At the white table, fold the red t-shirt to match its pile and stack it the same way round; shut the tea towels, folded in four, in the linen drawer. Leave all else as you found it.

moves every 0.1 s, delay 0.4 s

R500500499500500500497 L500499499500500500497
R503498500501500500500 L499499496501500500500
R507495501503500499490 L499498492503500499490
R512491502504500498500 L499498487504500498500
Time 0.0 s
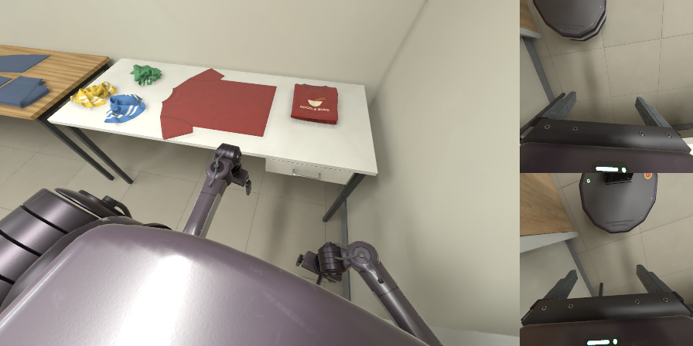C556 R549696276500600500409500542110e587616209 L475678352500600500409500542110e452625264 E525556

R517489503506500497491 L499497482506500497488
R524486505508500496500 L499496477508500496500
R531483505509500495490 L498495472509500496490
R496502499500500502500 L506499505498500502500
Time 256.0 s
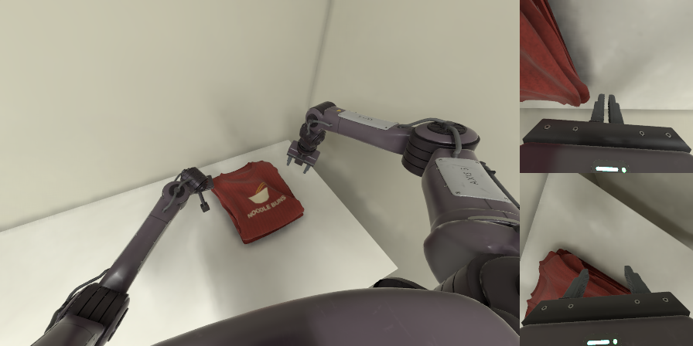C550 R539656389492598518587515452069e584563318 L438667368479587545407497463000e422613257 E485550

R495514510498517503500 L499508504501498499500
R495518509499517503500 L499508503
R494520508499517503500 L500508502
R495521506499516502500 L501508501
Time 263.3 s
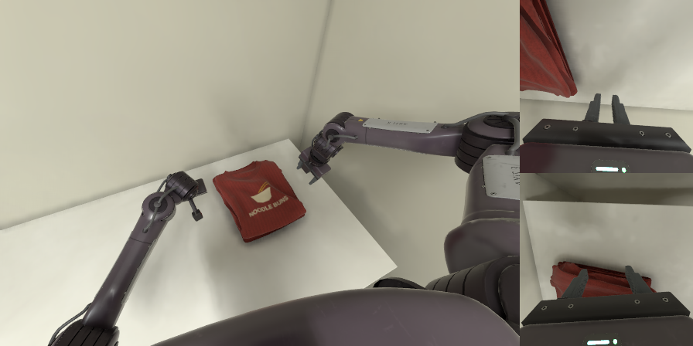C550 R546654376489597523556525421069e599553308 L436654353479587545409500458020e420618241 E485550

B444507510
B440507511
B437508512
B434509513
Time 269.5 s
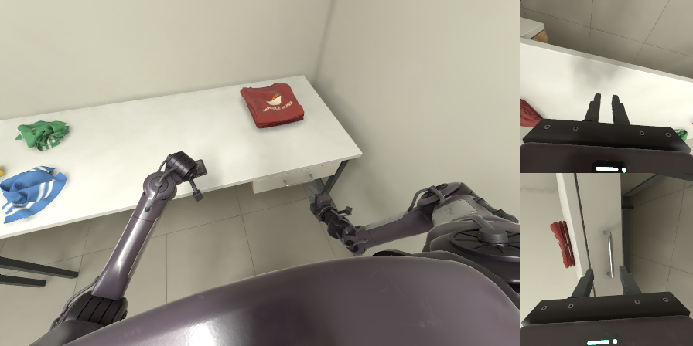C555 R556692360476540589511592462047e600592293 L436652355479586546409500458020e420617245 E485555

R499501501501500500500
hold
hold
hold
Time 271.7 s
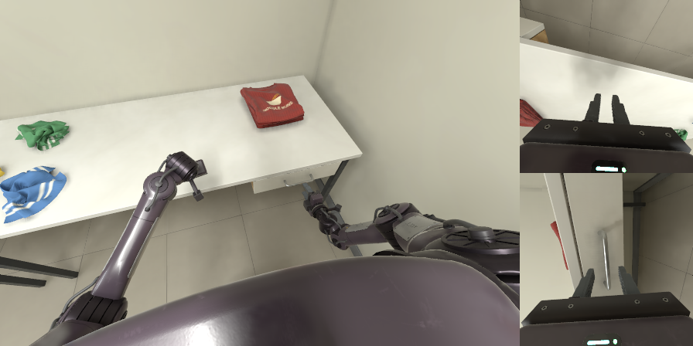C555 R553701372475531592508595470044e581609289 L436652355479586546409500458020e420617245 E485555

R499504506e477507495
R494498510500500501500e486502502
R495497509501500501500e497495510
R500498505e501495510
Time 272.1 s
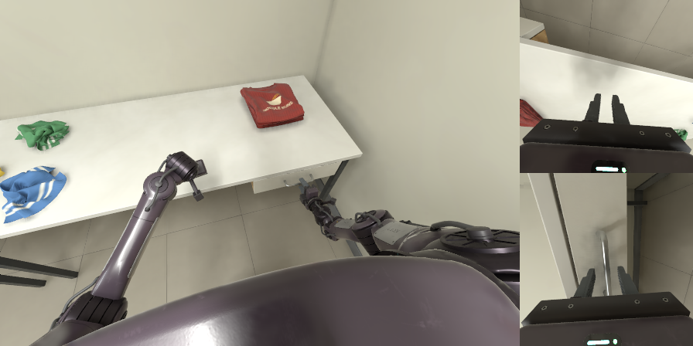C555 R551704380475531592508595470041e569614287 L436652355479586546409500458020e420617245 E485555

hold
hold
hold
hold
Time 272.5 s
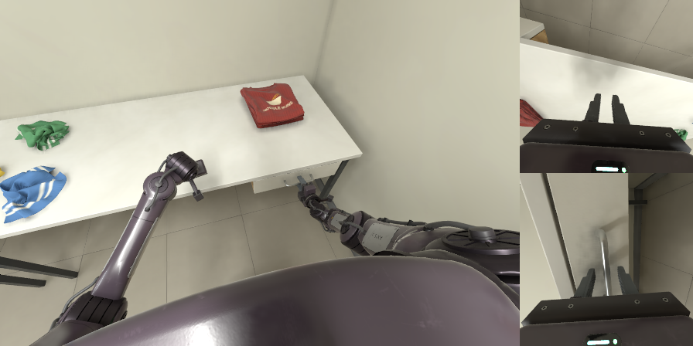C555 R549706384475531592508595470041e563615287 L436652355479586546409500458020e420617245 E485555

hold
hold
R499497498
hold
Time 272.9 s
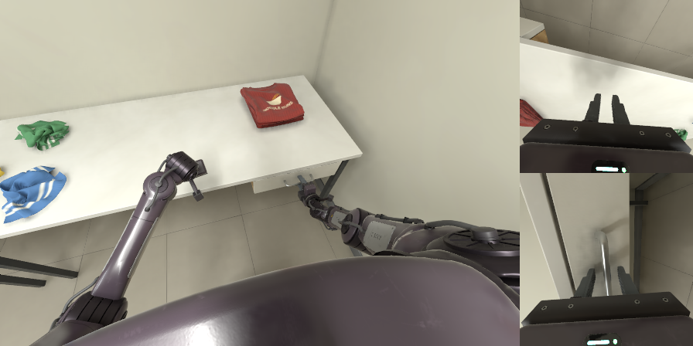C555 R550705385475531592508595470041e564615288 L436652355479586546409500458020e420617245 E485555

R500498498
hold
hold
R499498498500500500493
hold
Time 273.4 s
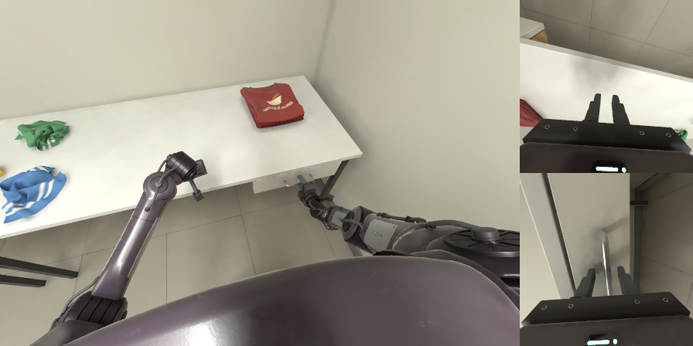C555 R550705385476531592508595470041e564614289 L436652355479586546409500458020e420617245 E485555

hold
hold
hold
R500498499501500500493
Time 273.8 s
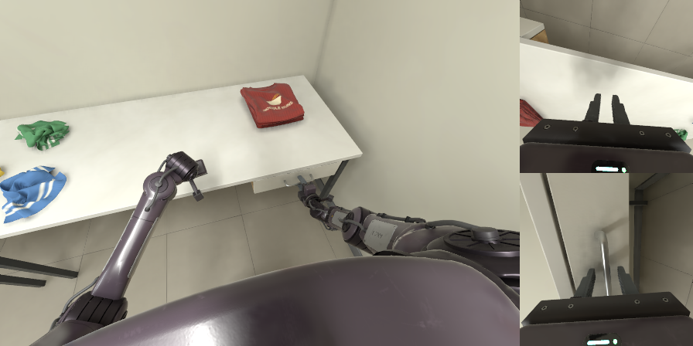C555 R549705384475531592508595470041e564614289 L436652355479586546409500458020e420617245 E485555

hold
R499497498500500500493
hold
R499498499500500500493
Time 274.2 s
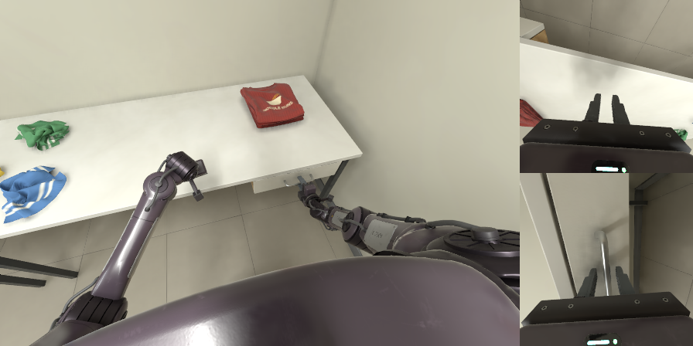C555 R550705385475531592508595470027e564614289 L436652355479586546409500458020e420617245 E485555

hold
R499497499500500499495
Re501497505
hold
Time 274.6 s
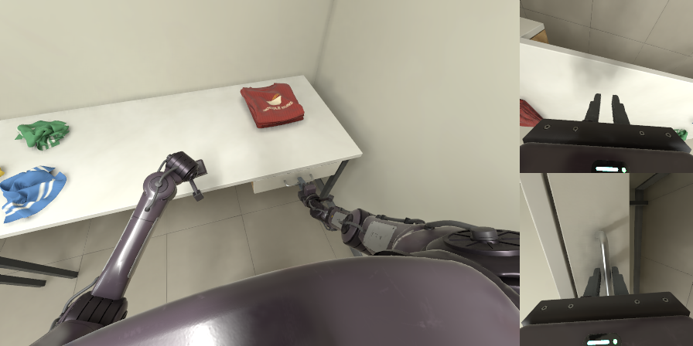C555 R550705384475531592508595470014e564615288 L436652355479586546409500458020e420617245 E485555

hold
R500496499501500500496
hold
hold
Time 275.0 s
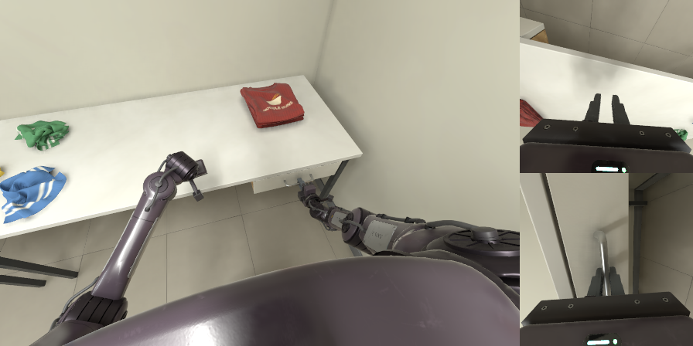C555 R549706384476531592508595470011e564614288 L436652355479586546409500458020e420617245 E485555

hold
hold
R500497496500500500500
R501497493e502501497
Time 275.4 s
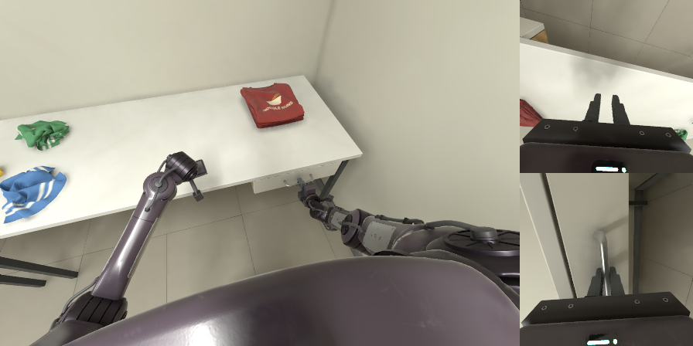C555 R549706384476531592508595470011e563615288 L436652355479586546409500458020e420617245 E485555

R502499487e502504492
R504499482e506503492
R505499479e511502492
R504497481e516499494
R504497483e519496498
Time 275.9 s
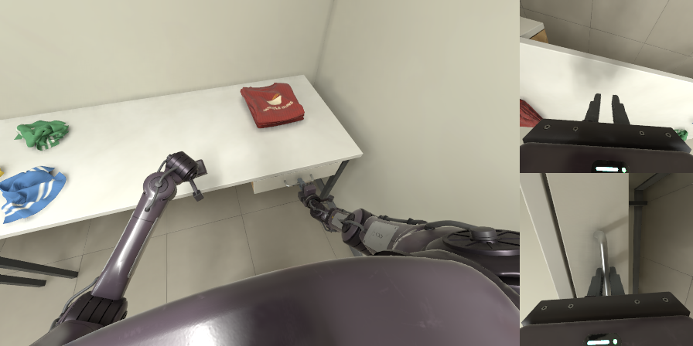C555 R550706383476531592509595470011e564615287 L436653354479587545409500458020e420617244 E485555

R504496481e520495500
R505496478e520496499
R505496477e516496498
R505496476e514497498
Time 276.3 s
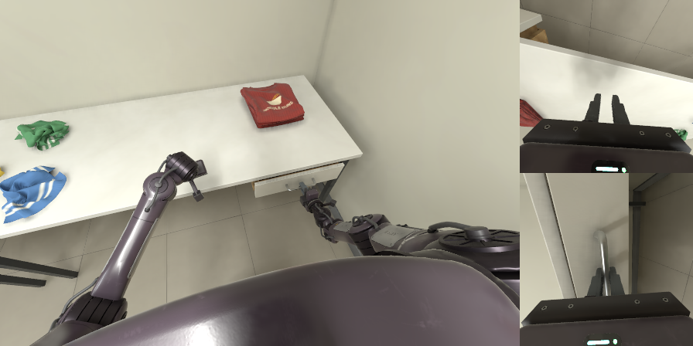C555 R551706377476531592509595470011e569615285 L436653355479586546409500458020e420617244 E485555

R505496476e513497497
R505496477e512498496
R505496477e511498497
R505496477
